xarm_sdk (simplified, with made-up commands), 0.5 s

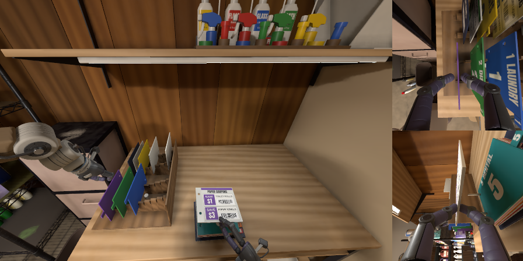R 336 -108 948, 86 51 0, -4 6 -100, 0, tips 0 -6 145, 0 8 146. L 487 378 1021, 37 -1 -93, 1 -100 1, 12, tips 0 14 146, 0 -14 146. Base. Head -2 32. Camera 105 -3 1502, 85 -3 -53, -3 -100 0
right.set_servo_cartesian([336.0, -107.7, 947.5, -90.0, 4.3, -59.4])
right.set_gripper_position(0)
right.move_thumb(0.0, -6.0, 144.6)
right.move_index(0.0, 7.7, 145.7)
left.set_servo_cartesian([487.0, 377.5, 1021.2, 179.4, -21.5, 0.9])
left.set_gripper_position(79)
left.move_thumb(0.0, 14.1, 146.2)
left.move_index(0.0, -14.1, 146.4)
base.move(0.0, 0.0, 0.0)
head.move(-1.9, 32.0)

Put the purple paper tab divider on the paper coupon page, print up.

right.set_servo_cartesian([333.8, -108.6, 921.0, -89.7, -0.2, -61.0])
right.move_thumb(0.0, 19.5, 128.0)
right.move_index(0.0, -30.1, 119.0)
left.set_servo_cartesian([487.6, 376.4, 1016.0, 179.8, -21.9, 0.9])
left.set_gripper_position(77)
left.move_thumb(0.0, 14.2, 146.3)
left.move_index(0.0, -13.9, 146.3)
base.move(0.1, 0.0, 0.0)
head.move(-1.8, 32.1)
